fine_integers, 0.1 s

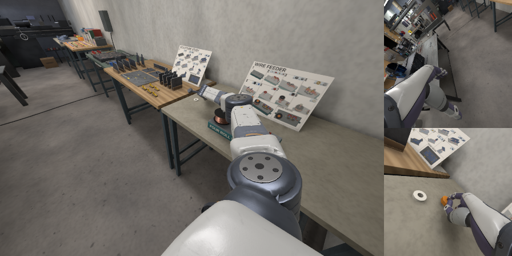R 526 -863 9, 8 -30 -95, 26 -91 31, 0, tips 33 78 94, 29 109 121, 5 40 64, -10 37 59, -22 38 54. L 515 366 574, 0 0 -100, -100 0 0, 96, tips 15 12 123, 21 -106 124, 4 -106 125, -13 -107 122, -28 -104 102. Base. Head -55 40. Camera 100 -69 505, 45 -63 -64, -81 -58 0
52565,-86324,901,27981,3951,594,0,3319,7807,9388,2851,10945,12131,534,3996,6422,-1009,3736,5906,-2227,3751,5438,51491,36641,57389,22217,-22206,1,9600,1504,1201,12308,2109,-10565,12424,400,-10619,12530,-1253,-10691,12154,-2814,-10437,10222,0,0,0,-9512,6914

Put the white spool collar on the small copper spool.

52565,-86323,800,27989,3956,594,0,3296,7816,9390,2851,11045,12131,529,4024,6477,-1012,3712,5881,-2191,3779,5475,51493,36638,57392,22217,-22206,0,9600,1504,1201,12308,2109,-10566,12424,401,-10619,12530,-1253,-10691,12154,-2814,-10437,10222,2,-6,-2,-9502,6905
